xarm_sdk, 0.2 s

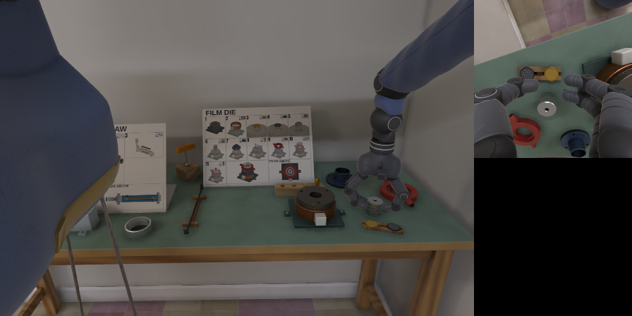R 581 -688 890, -1 0 -100, 22 98 0, 40, tips 0 -36 162, 15 27 160, -15 27 160. Base. Camera -254 -434 1410, 90 15 -41, 15 -99 -4
arm.set_servo_cartesian([580.7, -688.2, 889.6, -179.8, -0.4, 167.2])
arm.set_gripper_position(222)
arm.move_thumb(0.0, -35.5, 161.7)
arm.move_index(15.2, 26.7, 159.8)
arm.move_middle(-15.2, 26.7, 159.8)
base.move(0.0, 0.0, 0.0)

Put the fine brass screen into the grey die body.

arm.set_servo_cartesian([580.4, -690.7, 869.3, -180.0, -0.3, 169.7])
arm.set_gripper_position(186)
arm.move_thumb(0.0, -29.1, 158.7)
arm.move_index(15.2, 27.3, 160.0)
arm.move_middle(-15.2, 27.4, 160.0)
